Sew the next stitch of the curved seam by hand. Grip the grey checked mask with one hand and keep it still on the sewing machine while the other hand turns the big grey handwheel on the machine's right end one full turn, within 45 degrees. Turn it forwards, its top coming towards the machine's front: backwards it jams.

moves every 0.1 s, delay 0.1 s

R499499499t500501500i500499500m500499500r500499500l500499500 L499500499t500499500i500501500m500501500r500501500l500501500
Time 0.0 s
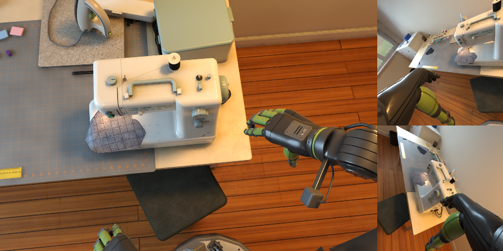C573 R546666289500600500423500564096t515488623i521606624m504606625r487607622l472604602e625656249 L473671235500600499577499436096t515512623i521394624m504394625r487393622l472396602e440626162

R499500501498502500500t500505501i500495501m500495500r500495500l500497502 L498502501501501500500t500489501i500512501m500512500r500512500l500509505
R500503504494505500500t500504501i500493501 L496506504503503501500t500488501i500514501r500512500l500508504
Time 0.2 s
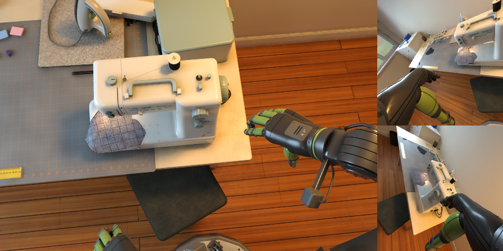C573 R546666289499600499424500565096t515490623i521603625m504605625r487605622l472603603e625656249 L473671235500600500577500436096t515509624i521399625m504397625r487397622l472398604e439626162

R500506508490509499500t500506501m500495500r500495500 L494512509506505502500t500486501i500513500m500512500r500512500
R500509512485512499500t500503501i500499500m500499500r500496500l500496502 L492518512508507502500t500487500i500512500m500512500r500512500l501511503
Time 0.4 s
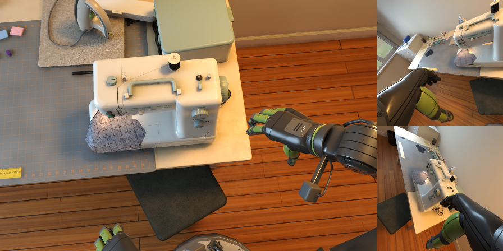C573 R546668290500600492428505569092t515493624i521599625m504601625r488601622l472602604e624655250 L472673237499600504574504433077t515500624i521409625m504406625r487406622l472406607e438627162

R501512516480516500500t500509502i500497501m500499500 L490523516510510503500t500488500i500512500m500512500r500512500l500513502
R501515520476520500500t500501500i500499500 L488528519513513504500t500488500i500512500m500512500r500512500l500512501
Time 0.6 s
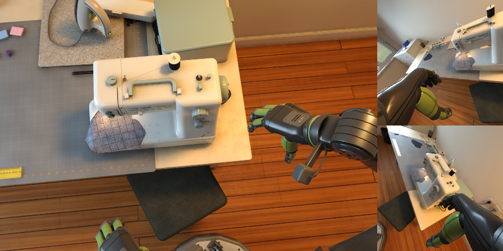C573 R546670293498597477436516575089t515496625i521598626m504601625r488599622l472599605e622653252 L470678241497599511569510429061t515491624i521417625m504414625r488414622l473414610e435630162

R501517522475522499500t500506501i500496501m500498500 L488531521514514504500t500489500i500512500m500512500r500512500l500508499
R501517521474522499500t500511501i500494501m500496500 L487532522514514504500t500490500i500505500m500511500r500511500l500508499
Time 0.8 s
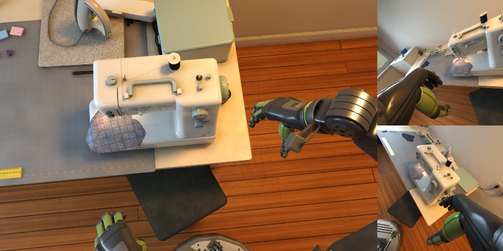C573 R547674297493591460449531580085t515498625i521596626m504600625r488599622l472598606e619651255 L467685246496598522561520423047t515485625i521424625m504421625r488421622l473421610e430636161

R501517521474522499500t500517501i500491501m500495500 L487532522514513504500t500493500i500505500m500505500r500505500l500503500
R501518521474522499500t500512500i500494500 L487532521515513504500t500498500m500504500r500504500l500504500
